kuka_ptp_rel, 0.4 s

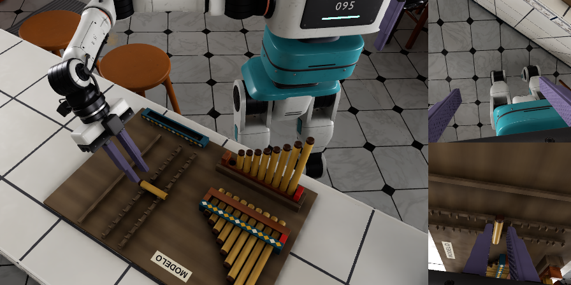R joints 91 97 -90 84 -62 77 -65, 404 -538 976, 33 39 -86, -76 65 0, 23. L joints 138 32 -91 110 -43 98 -98, 289 98 1200, 0 0 -100, 0 -100 0, 128. Torso joints 372. Base. Camera 894 -470 1668, -62 14 -77, 17 98 4

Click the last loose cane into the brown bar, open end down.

R: PTP_REL {A1 -0.10, A2 -0.26, A3 -0.04, A4 -0.58, A5 -0.09, A6 0.28, A7 -0.51}
